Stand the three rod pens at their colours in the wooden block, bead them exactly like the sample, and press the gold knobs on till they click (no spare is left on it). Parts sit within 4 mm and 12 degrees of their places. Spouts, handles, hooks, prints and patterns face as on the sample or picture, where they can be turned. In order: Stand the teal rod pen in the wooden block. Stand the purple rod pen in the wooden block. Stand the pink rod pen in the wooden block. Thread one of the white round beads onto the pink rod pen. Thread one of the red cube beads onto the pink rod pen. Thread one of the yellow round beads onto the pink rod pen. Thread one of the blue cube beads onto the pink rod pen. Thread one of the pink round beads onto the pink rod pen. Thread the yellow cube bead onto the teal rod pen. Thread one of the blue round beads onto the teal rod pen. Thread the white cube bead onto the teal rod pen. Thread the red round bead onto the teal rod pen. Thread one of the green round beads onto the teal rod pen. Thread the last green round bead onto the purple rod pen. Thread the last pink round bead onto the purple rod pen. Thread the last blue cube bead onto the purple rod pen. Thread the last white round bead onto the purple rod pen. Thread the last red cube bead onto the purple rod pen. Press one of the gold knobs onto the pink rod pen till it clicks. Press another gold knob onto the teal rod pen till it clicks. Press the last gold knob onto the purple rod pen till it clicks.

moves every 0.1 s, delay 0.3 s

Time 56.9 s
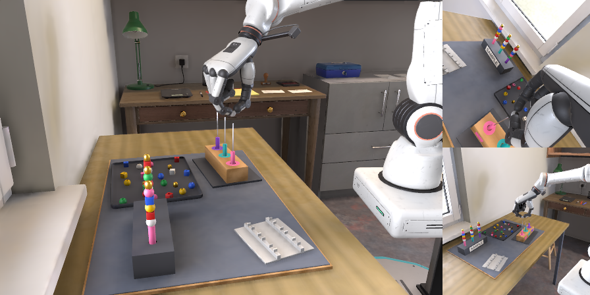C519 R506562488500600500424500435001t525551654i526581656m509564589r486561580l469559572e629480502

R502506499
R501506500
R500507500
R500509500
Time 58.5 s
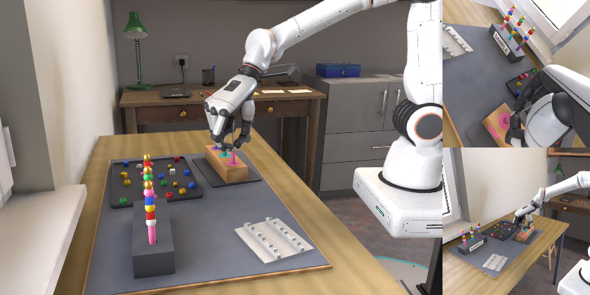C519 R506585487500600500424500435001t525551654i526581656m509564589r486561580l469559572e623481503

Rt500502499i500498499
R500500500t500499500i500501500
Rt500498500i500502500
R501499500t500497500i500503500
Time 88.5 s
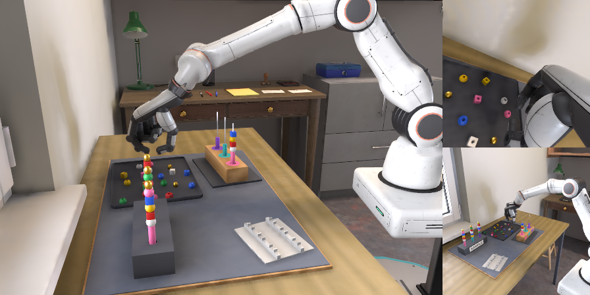C519 R449597508502600500402502518007t525546654i525587657m509562605r486558594l470555585e580499504

hold
R501503497
R500508495
R500511496
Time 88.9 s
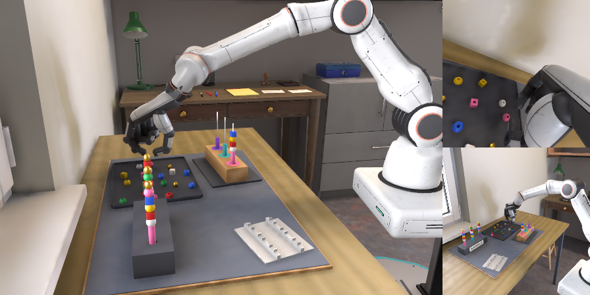C519 R448598509500600500402500520007t525546654i525587657m509562605r486558594l470555585e579500504

R501511498
R501509499
R501508500
R501504501
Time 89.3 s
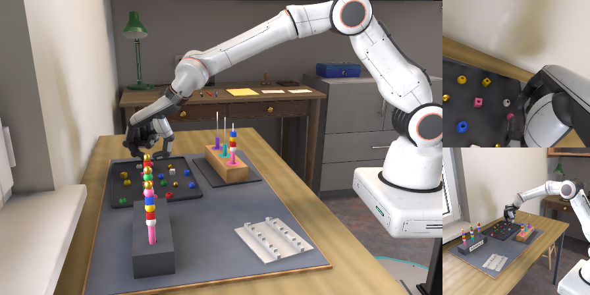C519 R447601507500600500402500520007t525546654i525587657m509562605r486558594l470555585e578501504

R501501501
hold
hold
Rt500505500i501494500
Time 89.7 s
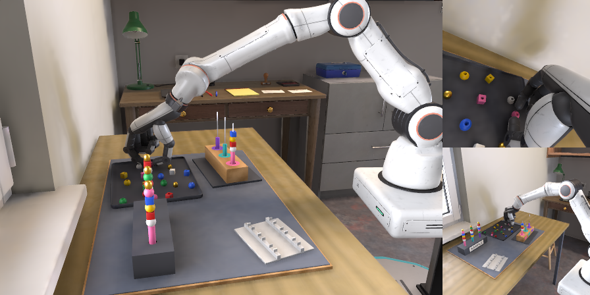C519 R447605507500600500402500520007t525546654i525587657m509562605r486558594l470555585e577502504

hold
hold
Rt499503500i500494499
Rt500499499i500498498
Rt500502498i500496498m500500497r500500497l500500498
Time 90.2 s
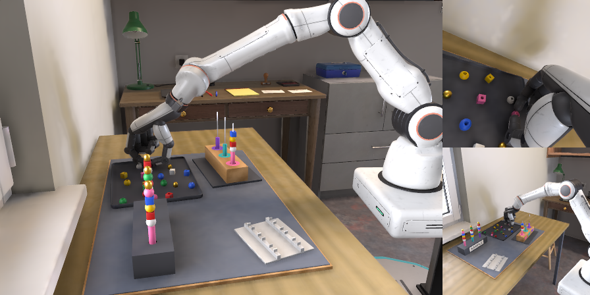C519 R448605507500600500402500520001t525550655i526583657m509562605r486558594l470555585e577501504

Rt501505497i501495497m500499495r500500496l501500496
Rt501506497r500500496
R501495500t501507497i501494498m500500495r500500496l501501496
R501486500m500500495r500500496l501501496
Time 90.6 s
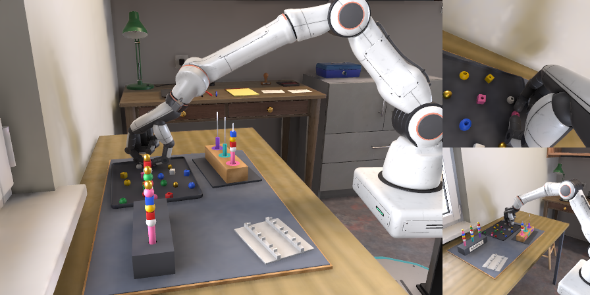C519 R448605507500600500402500520001t524549654i526581656m509562604r486558592l470555584e577501504

R505478499500499500500r500500496
R512475497500497500500m500500496r499501496l500501497
R523475493500494500500t502508497m500500496r499501496l500501497
R533475489500491500500
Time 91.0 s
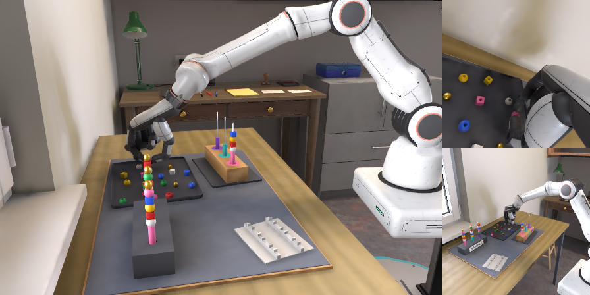C519 R448601507500600500402500519000t524549654i526580657m509562597r486557587l471556578e578501503

R540475487500489500500m500501496r500501496l500501497
R542475487500488499500
R542474487499488498500
R542474487499489498500m500502498r499502498l500501499
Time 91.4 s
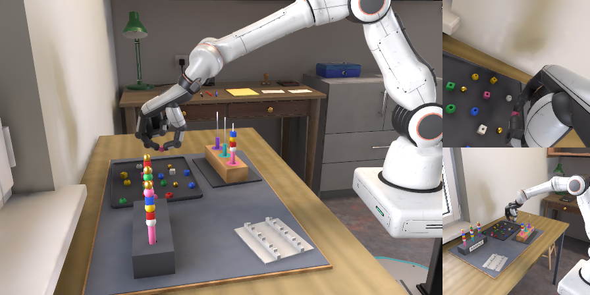C519 R459590503499600500400499509000t524550655i526580657m509561593r486558583l470558575e588493503

R543475487499489499500
R542476487499488499500
R542475487499488498500
R542474487499489498500
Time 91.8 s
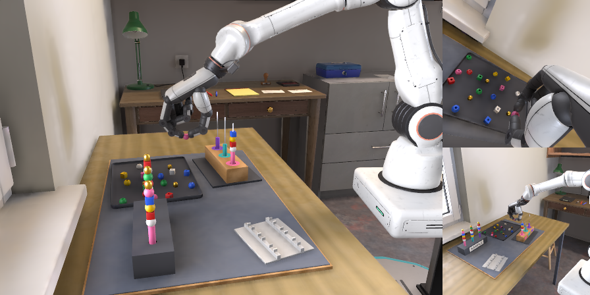C519 R477579498499600501400499492001t524550655i526580657m509564589r486560580l469559573e606485503

R540475487499489498500
R535479489500490498500
R528484492500492498500
R519489494499495498500
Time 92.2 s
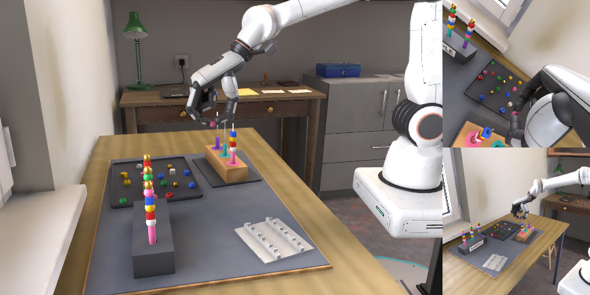C519 R495569492498600500403498475001t524550655i526580657m509564589r485560579l469559572e625481502

R510494497499497498500
R504497499
hold
hold
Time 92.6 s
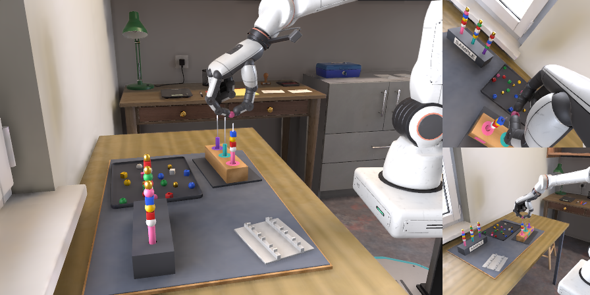C519 R506563488499600501406499465001t524550655i526580657m509564589r485560579l469559572e637480501

hold
R501501500
R501503500
R501504499
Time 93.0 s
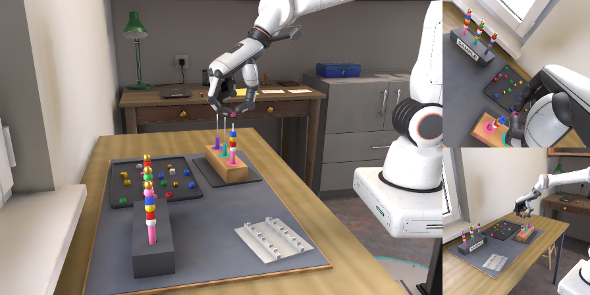C519 R506562488500600500406500465001t524550655i526580657m509564589r485560579l469559572e637480501

R501505499
R501505499
R501505500
R501505500
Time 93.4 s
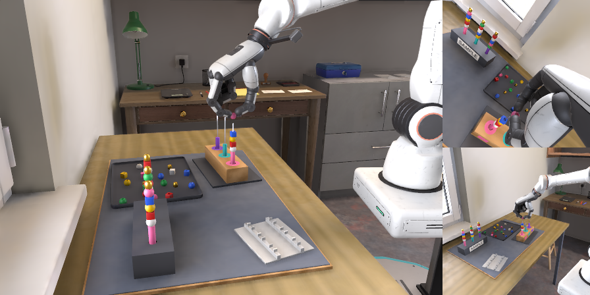C519 R506564488500600500406500465001t524550655i526580657m509564589r485560579l469559572e637480501

R501505500
R500505500
R500505500
R500505501
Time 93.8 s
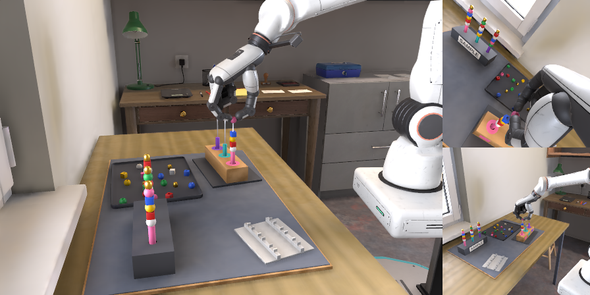C519 R506567487500600500406500465001t524550655i526580657m509564589r485560579l469559572e636480501

R501505501
R501505501
R501505500
R500505500
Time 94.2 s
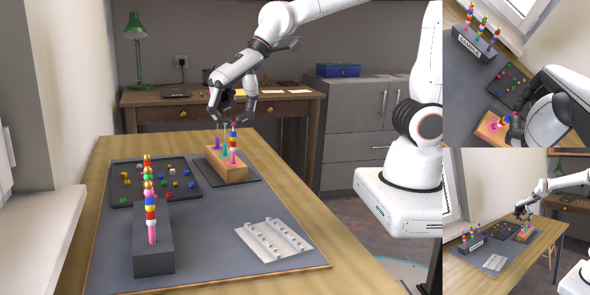C519 R506569487500600500406500465001t524550655i526580657m509564589r485560579l469559572e636480501

R500505500
R501504500
R501502500
hold
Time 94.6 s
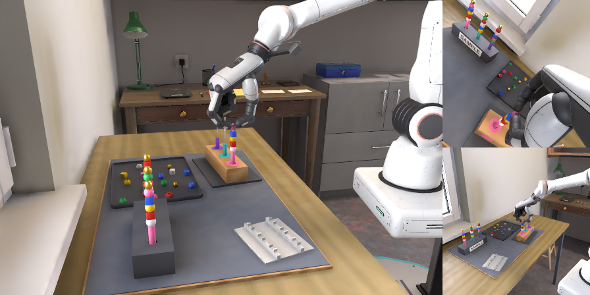C519 R506571487500600500406500465001t524550655i526580657m509564589r485560579l469559572e635480501

hold
Rt501505498i500497499
Rt500501500i500499500
Rt500499500i500501500
Rt500498500i500502500
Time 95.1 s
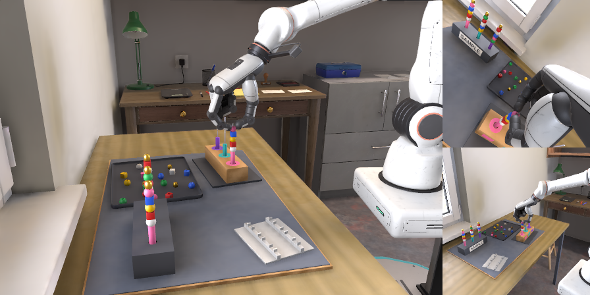C519 R506572487500600500406500465001t524550655i526580657m509564589r485560579l469559572e635480501

Rt500497500i500503500
Rt500497500i499503500
Rt500497500i499505500m500499503r500499502l500499502
Rt500499500m500499508r501496504l500500504
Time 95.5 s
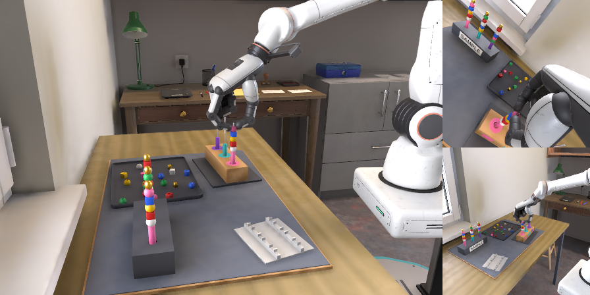C519 R506572487500600500406500465003t524548655i526582657m509564589r485560579l469559572e635480501

Rm500499508r500498509l501497507
Rt500501500m500500509r500499506l501499504
Rm500500504r500500504l501498507
Rm500500503r500500503l501498504
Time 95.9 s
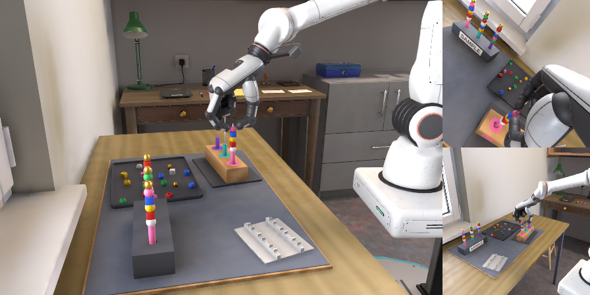C519 R506572487500600500406500465008t524546655i525587657m509563594r486557583l468559575e635480502

R501498501m500500503r500500503l501498504
R501497501r500500503l501500502
R500494501m500500503r500500503
R500487500m500500503r500500503l500500501
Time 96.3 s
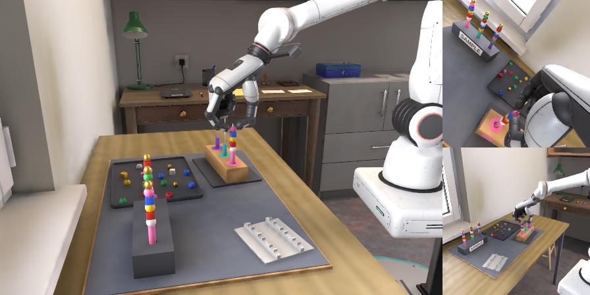C519 R506572487500600500406500465007t524546655i525588657m509563600r486557589l469556583e635480502

R495482500500502500500i500499499
R482482501500506501500m499499502
R468491501500510501500
R458507501500514501500
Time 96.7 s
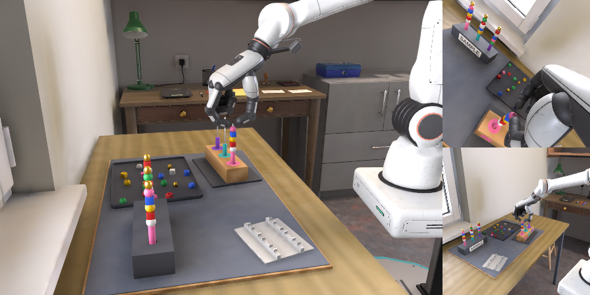C519 R506568487500600500406500465007t524546655i525588657m509562604r486557593l470556584e635480501

R453520501500517502500
R452525501500517503500
R453525501501517504500
R453525501501517504500
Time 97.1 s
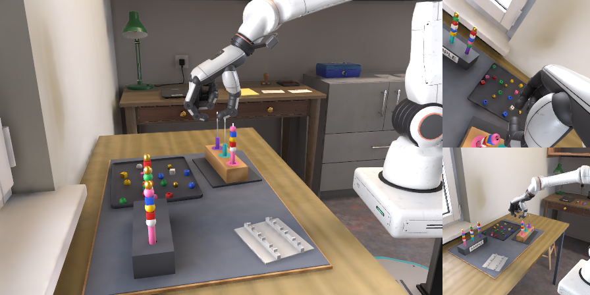C519 R491568488500600500402500482006t524546655i525587656m509562605r486557593l469555584e626481501

R453525500501517504500
R453525501501517504500
R454524501501516504500l501500500
R454524501501517504500i501500500
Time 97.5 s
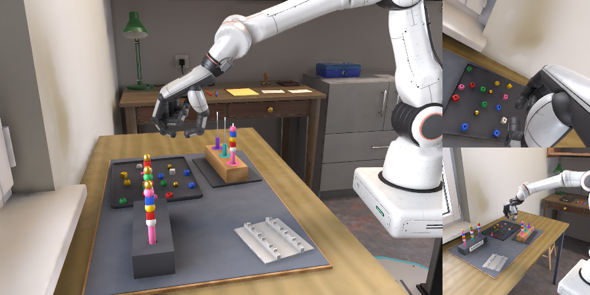C519 R470579488497600501400497508006t524546655i525587656m509562605r486557593l469555584e606485499

R455524501501516504500
R458522501501515503500
R465518501501513503500
R475512501501509503500i499500500
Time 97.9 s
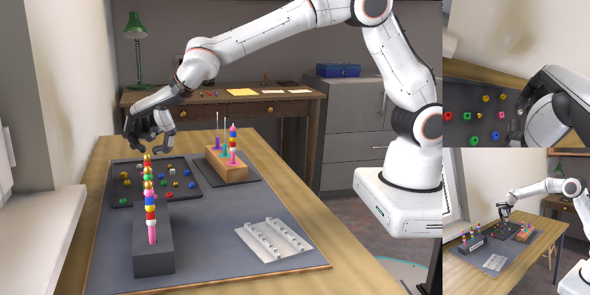C519 R449590489495600502406495533006t524546655i526587656m508562605r486557593l470555584e585495495

R486507501500505502500
R494502501500502502500
hold
hold
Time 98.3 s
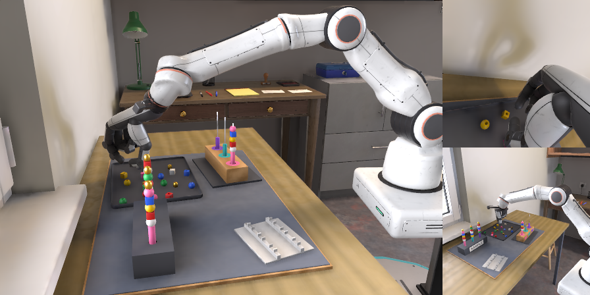C519 R435597489494600504413492548006t524547655i526587656m508562605r486557594l470555584e570509492

hold
R500503499
R499507497500501500500
R499511497
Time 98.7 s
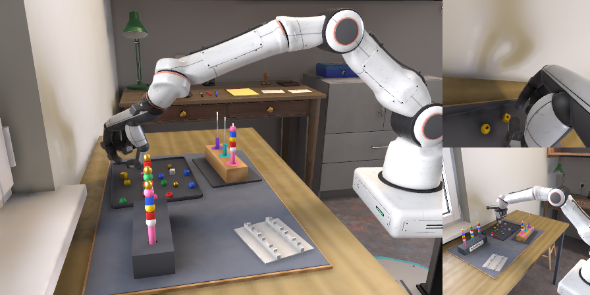C519 R434598489492600504413491549006t524547655i525587656m508562605r486557594l470555584e569510491

R499511498
R500509499
R501507500
R501504501
